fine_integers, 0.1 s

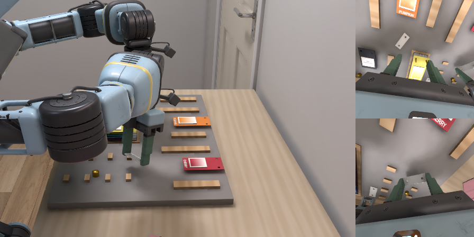R 498 -112 863, -12 -11 -99, 62 -79 2, 55. L 514 86 910, 1 -1 -100, -4 -100 1, 65. Base. Camera 473 -1041 1410, 12 89 -44, 99 -12 3
49786,-11213,86265,28967,9996,-2291,5503,51384,8579,91026,31304,-650,175,6503,0,0,0

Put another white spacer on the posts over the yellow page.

49610,-6613,88479,30175,6660,-607,4518,55864,11471,90526,31313,-647,214,6503,-4,3,0
